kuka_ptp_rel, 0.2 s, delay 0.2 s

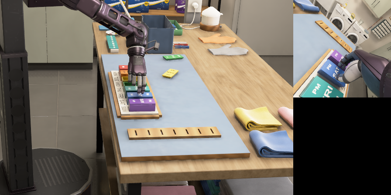R joints 82 99 -113 94 51 -72 118, 248 -617 90, 0 0 -100, -28 -96 -1, 22, tips 12 22 105, 20 56 106, 6 56 105, -8 34 56, -18 33 50. Torso joints 743. Base. Camera -393 -2088 773, 38 83 -41, 92 -39 5

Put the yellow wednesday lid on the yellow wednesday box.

PTP_REL {A1 -0.01, A2 0.04, A3 0.01, A4 0.07, A5 -0.03, A6 -0.01, A7 0.03}
GRIP(18.8)
